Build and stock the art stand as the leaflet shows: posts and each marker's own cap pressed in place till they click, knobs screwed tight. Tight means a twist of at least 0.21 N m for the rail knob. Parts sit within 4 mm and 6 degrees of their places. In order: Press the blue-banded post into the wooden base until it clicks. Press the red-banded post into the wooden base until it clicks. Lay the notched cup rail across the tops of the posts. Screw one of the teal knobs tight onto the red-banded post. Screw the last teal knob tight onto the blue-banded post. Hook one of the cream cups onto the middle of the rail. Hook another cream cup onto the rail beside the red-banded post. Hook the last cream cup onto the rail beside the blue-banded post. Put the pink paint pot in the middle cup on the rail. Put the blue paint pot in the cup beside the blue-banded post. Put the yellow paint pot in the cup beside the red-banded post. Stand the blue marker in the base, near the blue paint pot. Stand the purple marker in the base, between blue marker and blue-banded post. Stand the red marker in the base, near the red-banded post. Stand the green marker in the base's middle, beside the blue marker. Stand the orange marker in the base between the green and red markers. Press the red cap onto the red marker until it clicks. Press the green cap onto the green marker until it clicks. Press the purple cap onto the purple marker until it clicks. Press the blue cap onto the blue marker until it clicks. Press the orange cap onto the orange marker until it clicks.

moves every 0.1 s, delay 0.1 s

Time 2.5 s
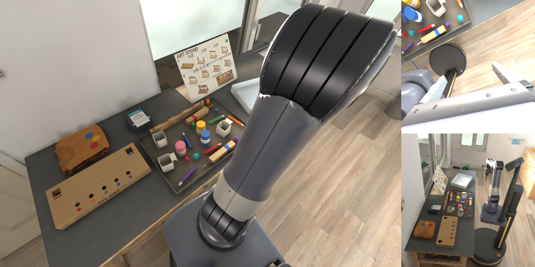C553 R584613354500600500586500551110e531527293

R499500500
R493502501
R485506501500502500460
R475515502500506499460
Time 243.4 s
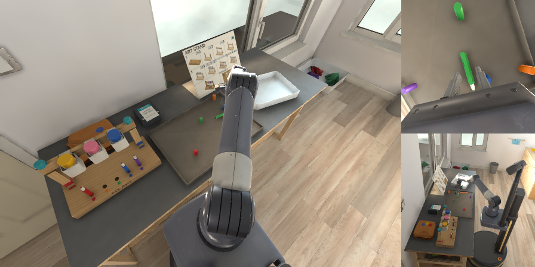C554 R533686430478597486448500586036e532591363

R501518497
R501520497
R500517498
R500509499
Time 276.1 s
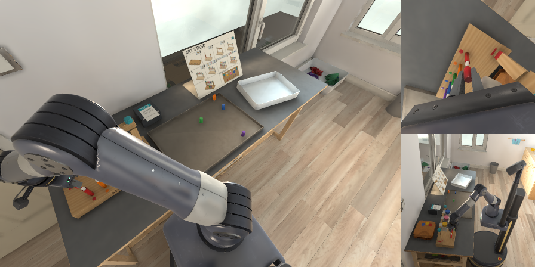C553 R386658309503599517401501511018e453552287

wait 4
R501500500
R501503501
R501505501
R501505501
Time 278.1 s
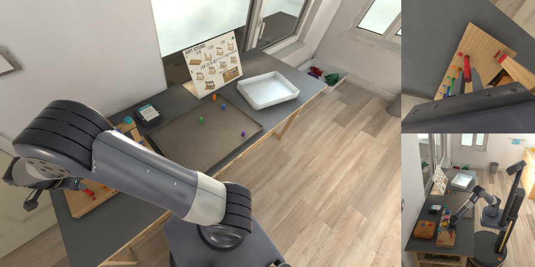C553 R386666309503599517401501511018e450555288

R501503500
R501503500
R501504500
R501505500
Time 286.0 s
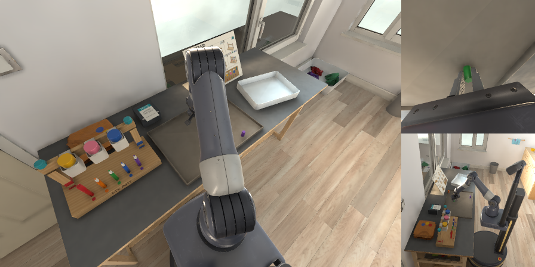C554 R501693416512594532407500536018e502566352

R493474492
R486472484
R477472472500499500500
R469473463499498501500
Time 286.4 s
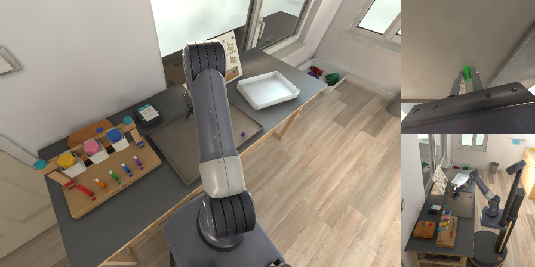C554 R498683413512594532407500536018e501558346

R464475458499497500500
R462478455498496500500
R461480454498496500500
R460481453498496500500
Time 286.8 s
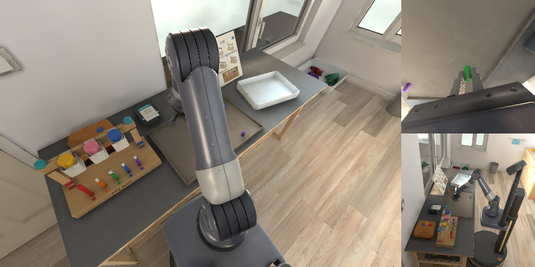C554 R483672396511594532405500532018e495547332

R460483454498496500500
R458484454499496500500
R459486455499496500500
R459487455499496500500
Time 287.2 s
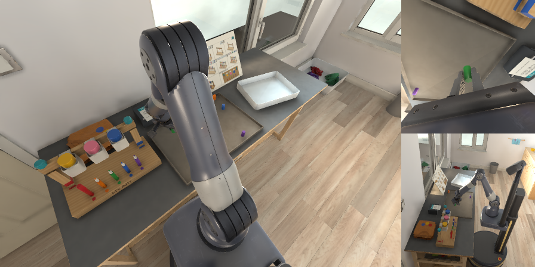C553 R465664376509595531403501526018e488539318

R458488455499496501500
R457488454499496500500
R457489455500496500500
R456490456501496500500
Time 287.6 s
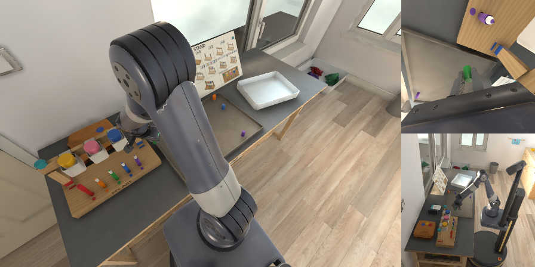C553 R447659357508595531402502520018e483536305

R455491456501496501500
R455493458500496501500
R456496461500497501500
R457498465500497501500
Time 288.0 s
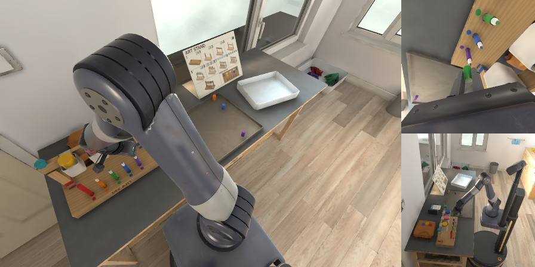C553 R428655338506594533401501514018e476536295

R463502473
R469505482
R478507492
R487507499500499500500
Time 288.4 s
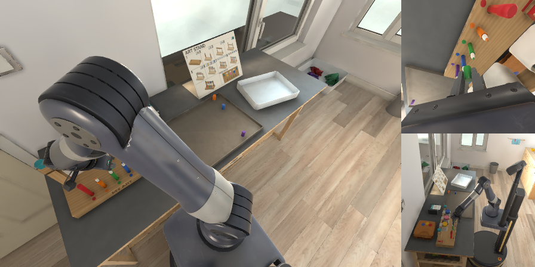C553 R411656326504594534401500512018e467541291

R494504502
R498501501
hold
hold
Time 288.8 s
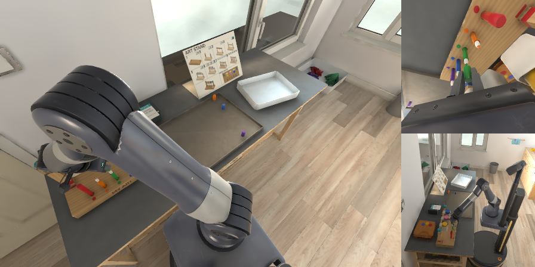C553 R407658326504594534401501511018e464543291

hold
hold
R502499500
R502499501
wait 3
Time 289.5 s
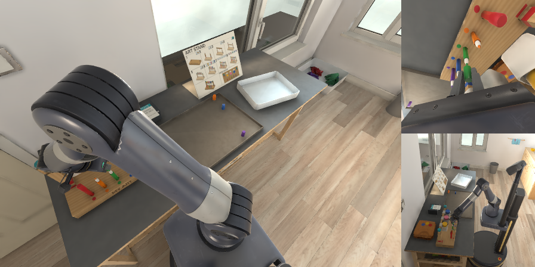C553 R407658326504594534401501511018e464543291

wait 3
R501501500
R502503501
R502504501
R501505501
R501505500
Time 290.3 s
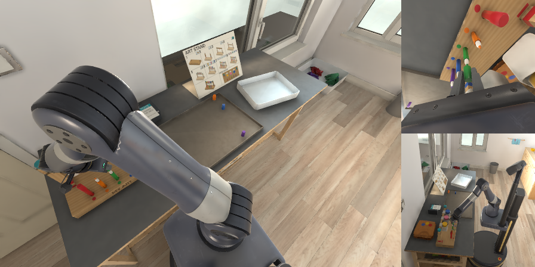C553 R408659326504594534401501511018e463543291

R501505500
R501505500
R501505500
R501505500
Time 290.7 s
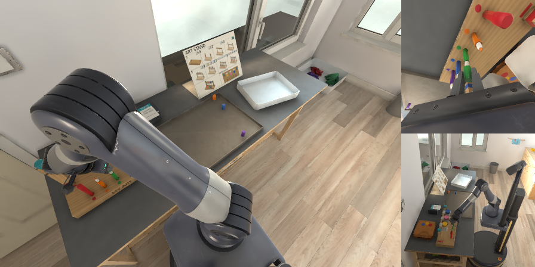C553 R407662327504594534401501511018e462545292

R501505500
R501505500
R502505500
R502505500
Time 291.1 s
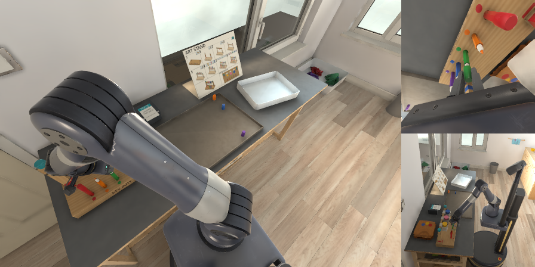C553 R407664327504594534401501511018e460546292

R501504500
R500503500
R501503500
R501503500
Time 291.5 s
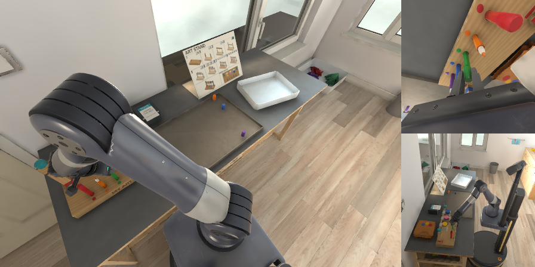C553 R408666327504594534401501511018e459547292

R501503500
R501504500
R502505500
R502506500
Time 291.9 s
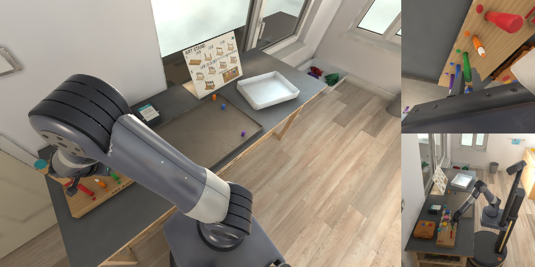C553 R407667327504594534401500511018e459547292

R502507500
R501500500500500500500
hold
R501500501
hold
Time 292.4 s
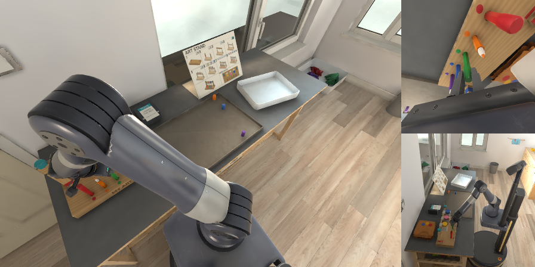C553 R407667326504594534401500511018e459547292

hold
hold
R502500500500500500510
R502500500499500500509
hold
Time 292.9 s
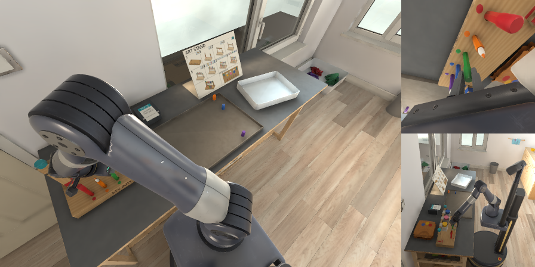C553 R407667327504594534401500511020e459547292

hold
R501497500
R501488500501500500500
R502480500
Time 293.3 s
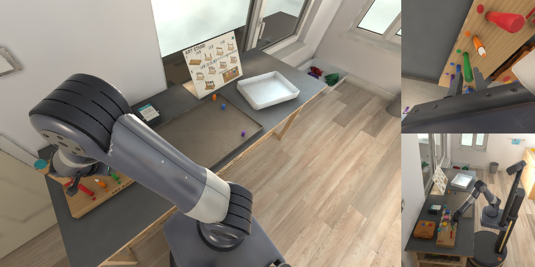C553 R408667327504594533401500511027e459547292

R504475501
R510476504500501500505
R523480510500502501500
R537486516499505501500
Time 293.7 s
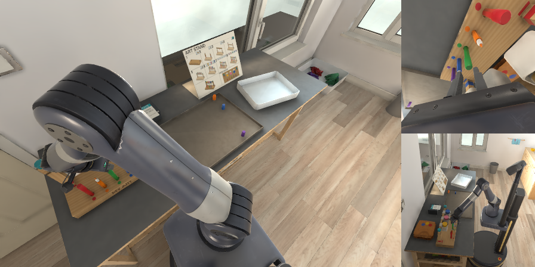C553 R409657327504594534401500511027e465542291

R549490521498509500500
R556494524497513500500
R560498524495518501500
R560501524493522501500
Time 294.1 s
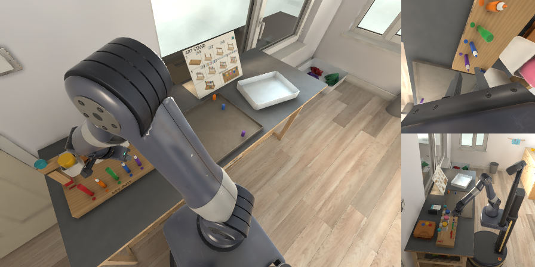C553 R429653336507595531403500524032e478535294

R560503524493524502500
R560504524493524502500
R560504523494525503500
R559505524494525503500
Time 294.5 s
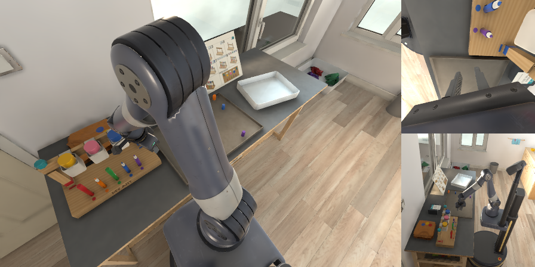C553 R454654346512598517416501555032e489532300

R557506524495524504500
R557507524496525504500
R556508524496525505500
R555509524497524505500
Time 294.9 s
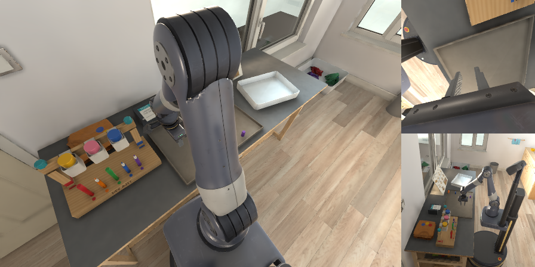C553 R479657356510599505443502582032e499531307

R556509525498525505500
R557509526498525506500
R556511526499524506500
R556512527500525506500
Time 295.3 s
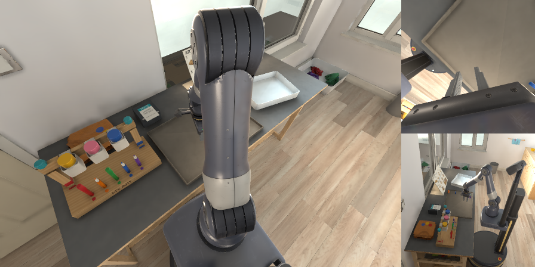C553 R503661366501600498476502597032e510534317

R555512526501525506500
R555513526501524506500
R556515527502523506500
R554517527503521505500
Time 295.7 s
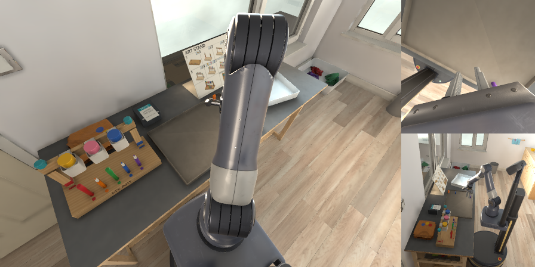C553 R527666377490600500513502599032e525540327

R552518525502517503500
R547519522502512502500
R537519518502508501500
R528519513501504500500
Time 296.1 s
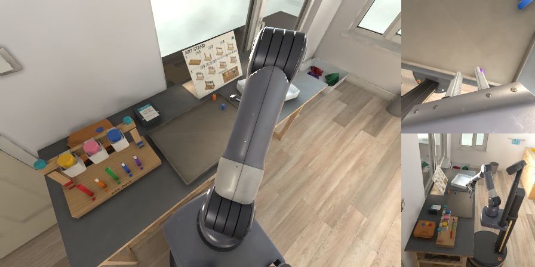C554 R549674388484599506538501593032e539549335

R516516508
R508513504
R503507501
hold
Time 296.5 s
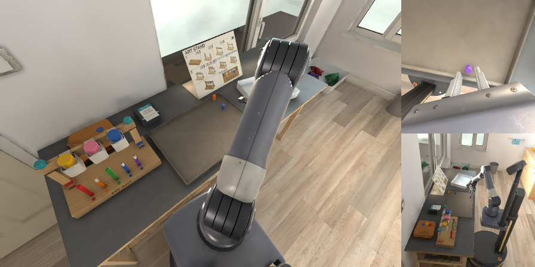C554 R558681392484599507541500591032e545557340

R500499500500501500500
hold
hold
hold
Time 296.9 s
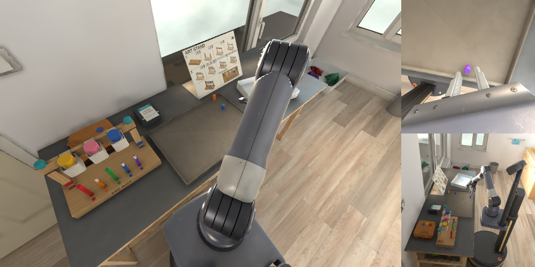C554 R558682392484599507542500591032e545557340

hold
R498500499
R498500498
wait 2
R500500500
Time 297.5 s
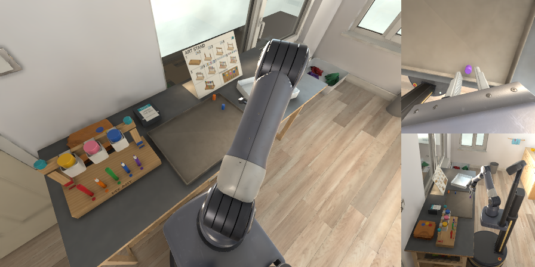C554 R558682392484599507542500591032e545557340

R499507499
R498514498
R499519498
R500520499
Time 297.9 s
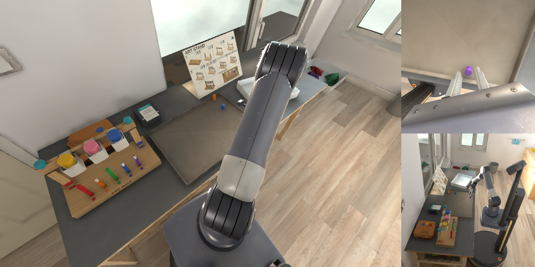C554 R557686391484599507542500591032e546559342

R500518499
R500512500
R500506500
hold
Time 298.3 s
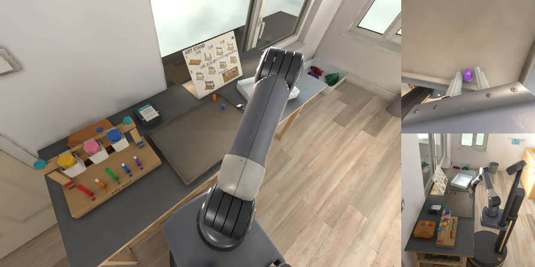C554 R558693391484599507542500591032e547563345

hold
R499499499500500500477
hold
hold
hold
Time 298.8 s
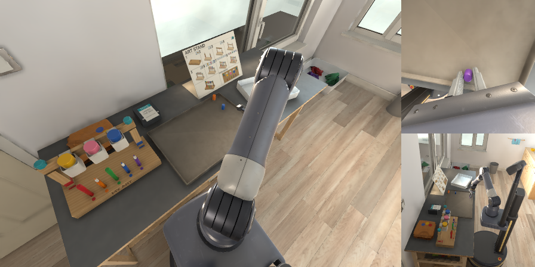C554 R557693391484599507542500591020e547564345

hold
hold
R500490499
R498480498
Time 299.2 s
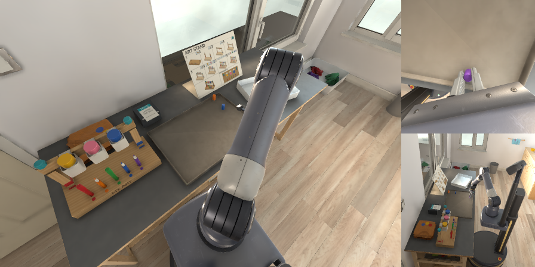C554 R557693391484599507542500591018e547564345

R490474494
R479473489
R465472481499501500500
R453474476499501499500
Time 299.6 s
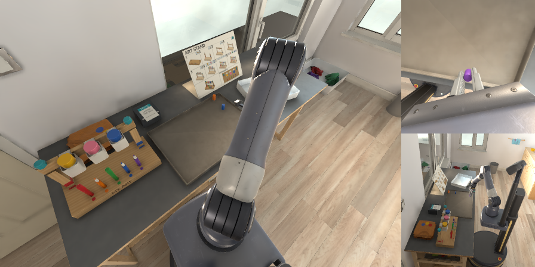C554 R551682388485599507542500591018e543556340

R446477473498502498500
R445480471497503498500
R445482471498503498500
R444483472498504498500
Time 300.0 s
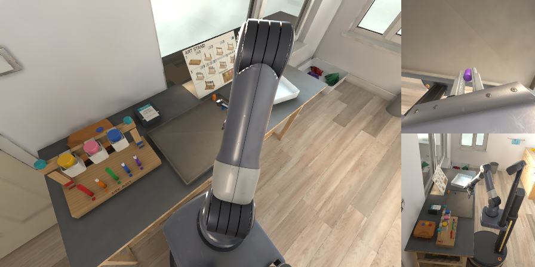C554 R528672377488599505546501589018e528543331

R442485472499504499500
R442486473500503499500
R442487473500503499500
R441488473500504500500
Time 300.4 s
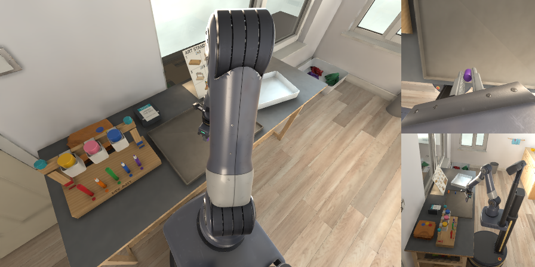C553 R503665365492600505550500587018e514535320

R442489474501503501500
R441489475501503501500
R439490476501503502500
R438491477501503503500
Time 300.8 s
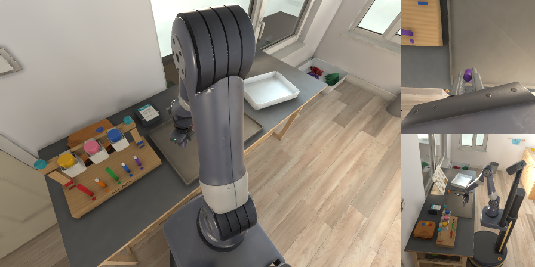C553 R478661354492599507555498584018e503531309

R437492478501503503500
R438493479501503503500
R439494482501503504500
R442496485500502504500
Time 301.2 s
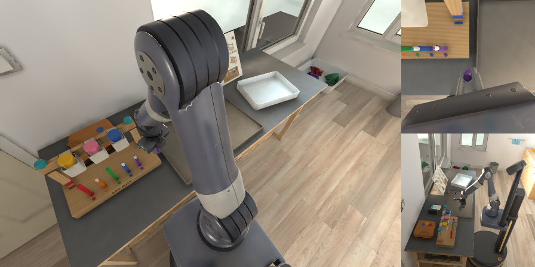C553 R451658345490599510558498581018e494531303

R449498491
R459501497500500502500
R472503503500500502500
R483503505
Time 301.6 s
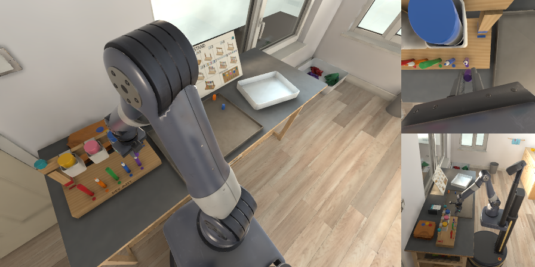C553 R431657341487599511559499581018e484534302

R492501504
R498500502
hold
hold
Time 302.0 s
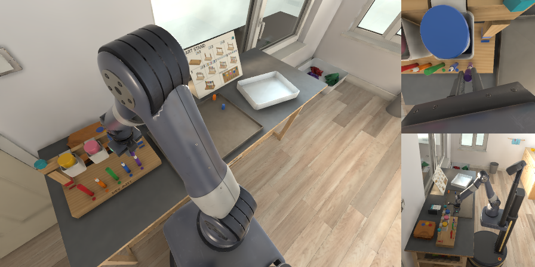C553 R428658343486598510559500580018e481536303

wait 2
R502500500
hold
R502499501
hold
R501499500
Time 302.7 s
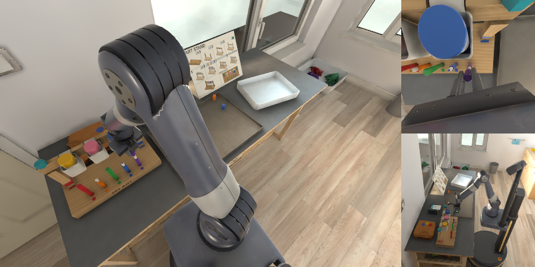C553 R428658343486598510559500580018e481536304

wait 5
R501501500
R501503501500500499500
R501505501
R500505501
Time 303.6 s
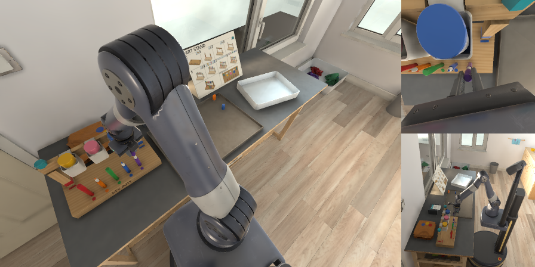C553 R428659343487599510559500580018e481536304

R501505500
R501505500
R501505500
R501505500
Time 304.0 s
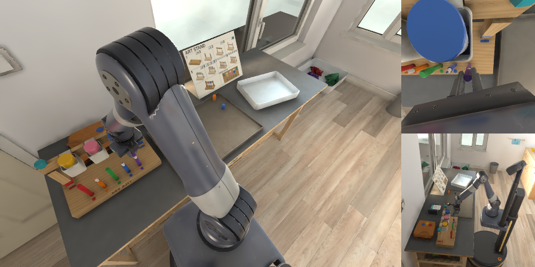C553 R428661343487599510559499580018e479538305

R501505500
R501505500
R501505500
R501505500
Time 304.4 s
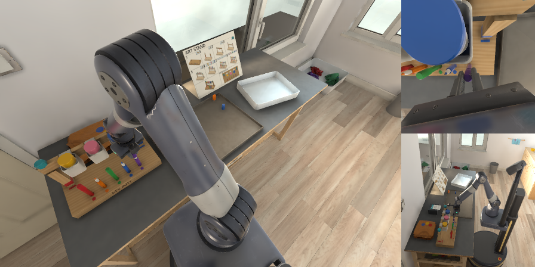C553 R428664343487599510559499580018e478539306

R501505500
R501505500
R501504500
R501503500
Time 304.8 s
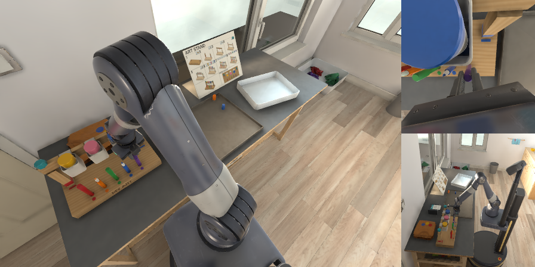C553 R428666344487599510559499580018e476540307

R501503499
R501503499
R501505500
R501506500
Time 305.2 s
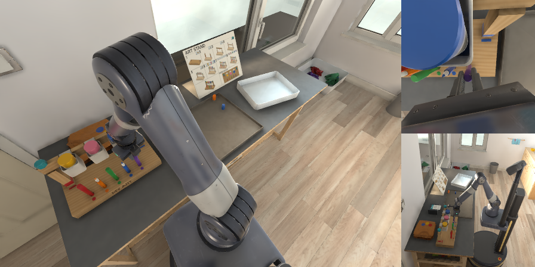C553 R428667343487599511559499580018e476540308

R501507500
R501500500
hold
hold
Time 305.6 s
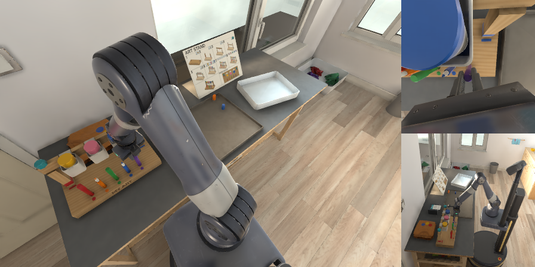C553 R428667343487599510559500580018e476540308

hold
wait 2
R501500500500500500510
hold
hold
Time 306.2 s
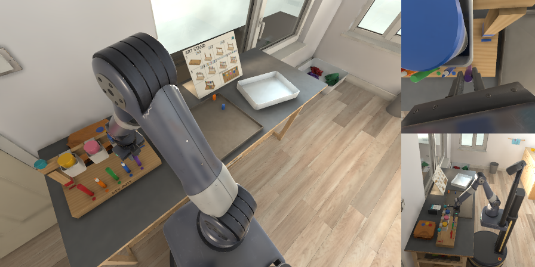C553 R428667343487599510559499580027e476540308

R501499500
hold
R501492500
R501482500
R503476502
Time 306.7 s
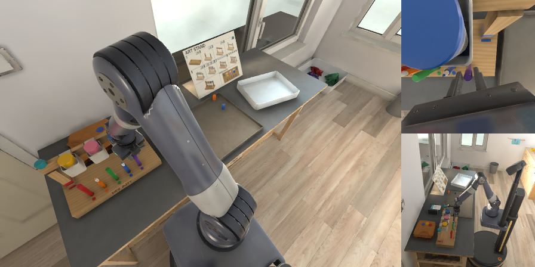C553 R428665343487599510559499580028e476540307

R507475505500500500504
R516478514501501500500
R528482526
R539489537501502499500
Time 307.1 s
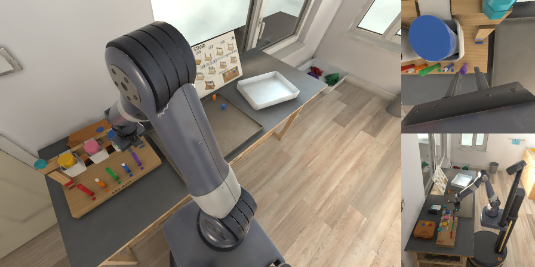C553 R433655348487598511560499580032e484535304

R547494544501504499500
R549499545501505498500
R550502545500505498500
R550504546499504498500
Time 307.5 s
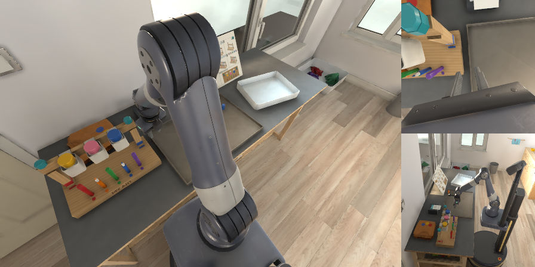C553 R452653366489599513564497577032e492534309

R550506547499504498500
R549507546499504498500
R550508546500504499500
R550509546500504500500
